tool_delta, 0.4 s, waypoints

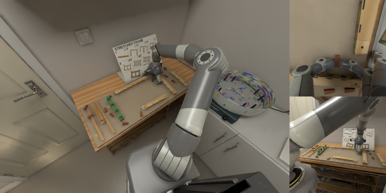R 76 670 724, -4 100 5, -58 -6 81, 11, tips 0 -19 158, 30 108 170, 0 15 160, -30 109 169. Camera 692, 0 78 63, 100 0 0

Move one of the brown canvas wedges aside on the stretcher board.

R503500496501499501509t500495500i500503498m500505500r500502499
